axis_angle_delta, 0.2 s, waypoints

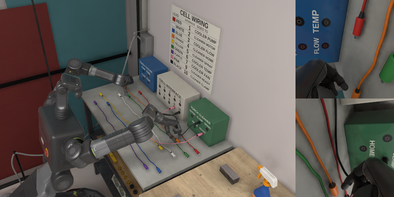R 626 -243 33, 1 -71 -71, 100 2 0, 12, tips 15 28 124, 15 66 126, 6 44 74, -10 40 66, -21 39 59. L 616 409 30, -2 71 -70, -100 -3 0, 15, tips 15 -25 124, 15 -68 126, 6 -43 74, -10 -40 66, -21 -39 60. Base. Camera -131 -1243 1215, 40 70 -59, 87 -49 0

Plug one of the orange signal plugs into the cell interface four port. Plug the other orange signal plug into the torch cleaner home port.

right position: 0.8 0.2 -0.7; rotation: -0.24 -0.06 0.97 0.3; gripper: 1.2; thumb: 0.0 0.0 0.0; index: -0.1 0.0 0.0; middle: 0.0 0.0 0.0; ring: 0.0 0.0 -0.1; little: 0.0 0.0 0.0
left position: 0.2 0.4 -1.7; rotation: -0.83 0.32 0.46 0.6; gripper: 1.1; thumb: 0.0 -0.3 0.0; index: 0.0 0.5 0.0; middle: 0.0 0.0 -0.1; ring: 0.0 0.0 0.0; little: 0.1 0.0 -0.1
